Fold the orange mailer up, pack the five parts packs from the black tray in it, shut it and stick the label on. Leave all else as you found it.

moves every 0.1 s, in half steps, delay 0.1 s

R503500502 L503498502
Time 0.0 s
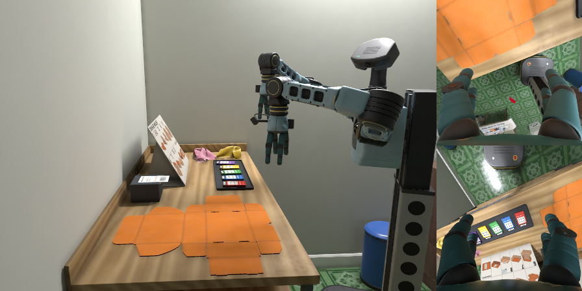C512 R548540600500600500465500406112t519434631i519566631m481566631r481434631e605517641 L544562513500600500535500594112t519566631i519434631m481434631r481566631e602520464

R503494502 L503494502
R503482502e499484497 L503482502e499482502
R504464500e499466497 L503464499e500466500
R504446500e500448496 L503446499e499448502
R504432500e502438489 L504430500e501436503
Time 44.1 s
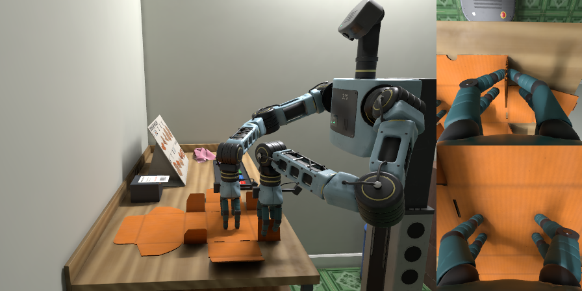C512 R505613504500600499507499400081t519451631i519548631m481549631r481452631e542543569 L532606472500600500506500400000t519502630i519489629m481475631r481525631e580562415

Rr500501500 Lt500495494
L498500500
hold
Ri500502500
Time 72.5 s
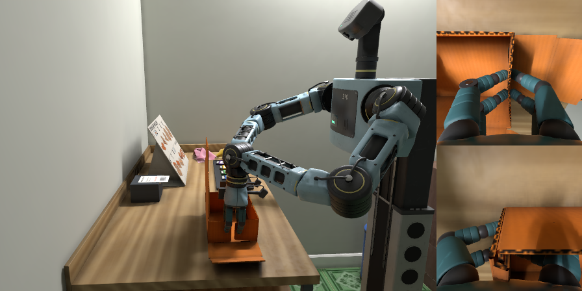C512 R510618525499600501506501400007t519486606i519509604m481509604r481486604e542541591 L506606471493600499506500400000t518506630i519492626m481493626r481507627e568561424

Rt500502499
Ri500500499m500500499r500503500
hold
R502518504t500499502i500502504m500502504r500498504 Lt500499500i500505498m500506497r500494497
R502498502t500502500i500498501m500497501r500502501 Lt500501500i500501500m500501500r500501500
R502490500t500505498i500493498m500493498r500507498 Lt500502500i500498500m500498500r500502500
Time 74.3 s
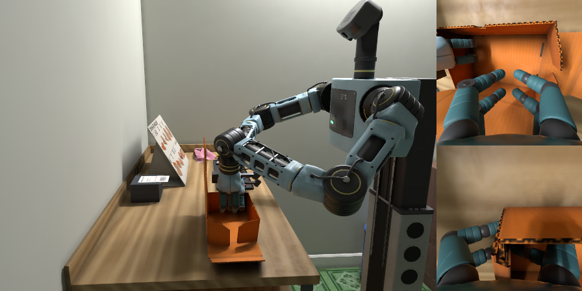C512 R510618525500600501506501400004t519488607i519507606m481508606r481488607e542541591 L502593485498594534505534406013t518515629i519486629m481487629r481513628e566561427

L471504618546498505500
L470506630544498503500
L468506636542498503500
L474514622536500504500
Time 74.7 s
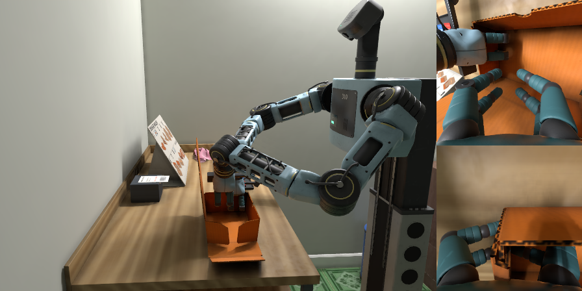C512 R510618525500600500506500400003t519488607i519507605m481507605r481488606e542542591 L498594502497582557505557418023t518520631i519481631m481480631r481519631e565565435

L480530589526500504500
L489540553516500503500
L493540522
L498534504504498502500
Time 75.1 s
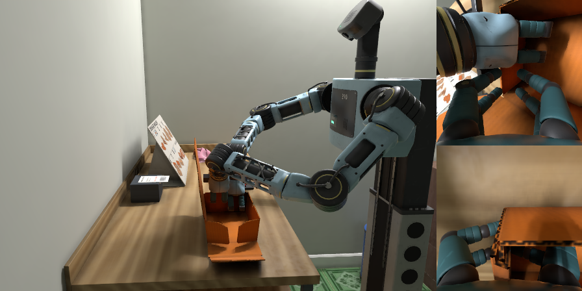C512 R510618525500600500506500400003t519488607i519507605m481507605r481488606e542542591 L495597518497572569504569428023t518520631i519480631m481480631r481519631e564568445

L500530496
L500526496
L500524498i500502500m500502500
Li500505500m500505500
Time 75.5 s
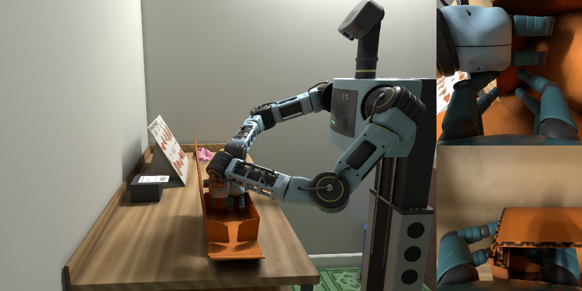C512 R510618525500600500506500400003t519488607i519507605m481507605r481488606e542542591 L495600518495570571504572430027t518520631i519476631m481476631r481519631e565569445

Li500507499
R504522500 Li500509499m500508499
Li500510499m500510499
Li500511498m500511498
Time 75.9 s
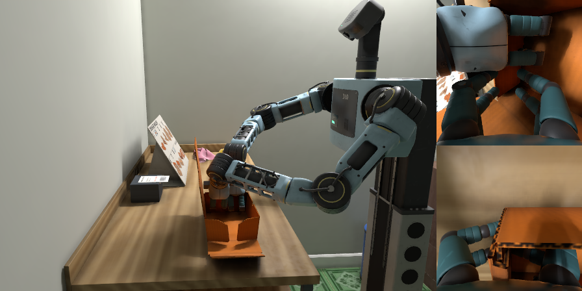C512 R510618525500600500506500400003t519488607i519507605m481508606r481488606e542542591 L495601518495569572504572431029t518520631i519474632m481474632r481519631e565570445

Li500512498m500512498
Li500513498m500513498
Rt500503499i500496498m500496498r500504498 Li500514498m500513497
Rt500501500i500500499m500500499r500500501 Li500515497m500514497
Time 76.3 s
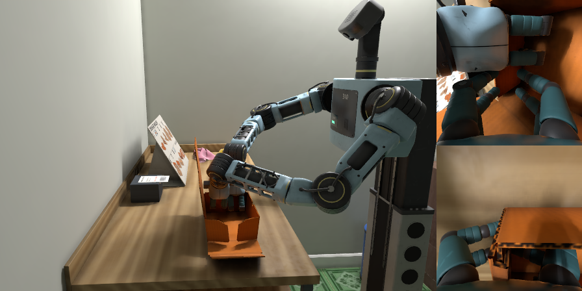C512 R510618525500600500506500400003t519488607i519507605m481508606r481488606e542542591 L495600518495569572504572431028t518520631i519475632m481476632r481519631e565570445

Rt500498500i500502500m500502500r500498500 Li500515497
Rt500498500i500502500m500502500r500498500 Li500515497m500515496
R502522500 Li500516496
Lm500515496
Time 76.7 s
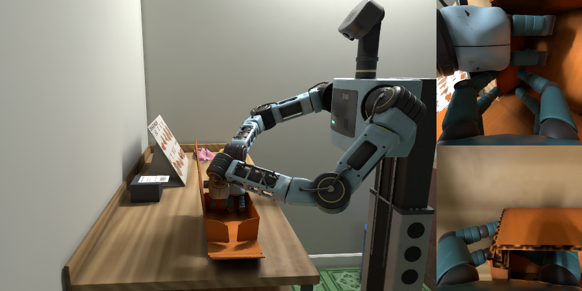C512 R510619525500600500506500400007t519486607i519509605m481509606r481486606e542542591 L495600518495569572504573431026t518520631i519477632m481477632r481519631e565570445

Li500516496m500515496
R502522504 L498522502i500516496
R502524504 L498524502i500516496m500515495
Li500516496
